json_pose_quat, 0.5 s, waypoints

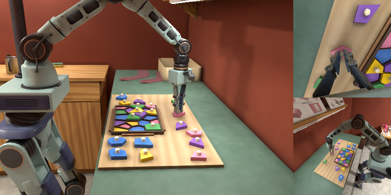R 604 85 51, 1 0 -100, -78 -62 -1, 14. Base. Camera 386 -1007 477, 6 94 -32, 100 -6 2
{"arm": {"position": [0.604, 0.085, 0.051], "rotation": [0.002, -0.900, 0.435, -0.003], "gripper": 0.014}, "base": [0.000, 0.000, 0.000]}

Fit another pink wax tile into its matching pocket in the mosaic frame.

{"arm": {"position": [0.584, 0.086, 0.091], "rotation": [0.000, -0.900, 0.436, 0.000], "gripper": 0.009}}
